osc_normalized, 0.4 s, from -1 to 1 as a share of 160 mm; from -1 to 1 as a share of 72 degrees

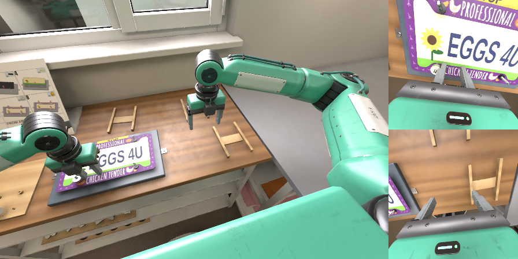R 500 -168 116, 0 0 -100, 0 -100 0, 92. L 450 234 48, 1 0 -100, -1 -100 0, 35. Base. Head -16 48. Camera 132 -23 524, 64 -18 -75, -28 -96 0

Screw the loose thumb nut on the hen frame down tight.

[-0.004, -0.001, 0.002, 0.000, 0.000, 0.000, -0.67, -0.168, 0.107, -0.002, 0.000, 0.000, 0.000, 0.35, -0.002, 0.000, 0.001, 0.000, 0.000]
